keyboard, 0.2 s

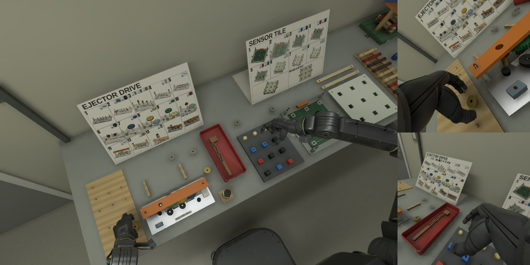R 256 777 330, -41 87 -29, -59 0 81, 32, tips 13 9 105, 12 70 105, 5 36 62, -8 34 56, -18 33 50. L -239 898 28, 0 100 0, 45 0 -89, 45, tips 12 -11 104, 20 -68 106, 5 -68 105, -8 -34 55, -18 -33 50. Base. Camera 940, 0 91 41, 100 0 0

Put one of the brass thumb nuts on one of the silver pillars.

L> f4 x1 thumb 0 -2 0 middle 0 1 0
